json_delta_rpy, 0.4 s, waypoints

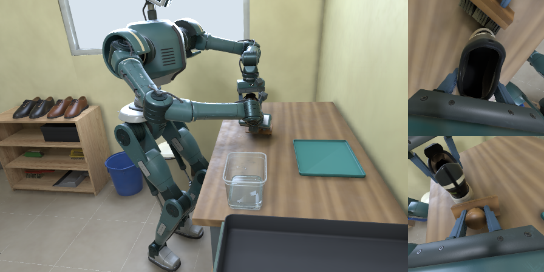R 492 -19 48, -15 79 -60, 99 15 -6, 37. L 410 111 74, -1 1 -100, -86 -52 0, 70. Base. Camera 853 -1054 517, -46 78 -42, 87 48 -7

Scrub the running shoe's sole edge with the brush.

{"right": {"position": {"x": -63.0, "y": -11.2, "z": 1.1}, "rotation": {"roll": 0.5, "pitch": -0.3, "yaw": -0.1}, "grip": 0.00}, "left": {"position": {"x": 3.2, "y": 0.7, "z": 0.0}, "rotation": {"roll": -0.1, "pitch": 0.0, "yaw": -4.3}, "grip": 0.55}, "base": {"forward": -0.1, "left": -0.1, "turn_left": 0.0}}
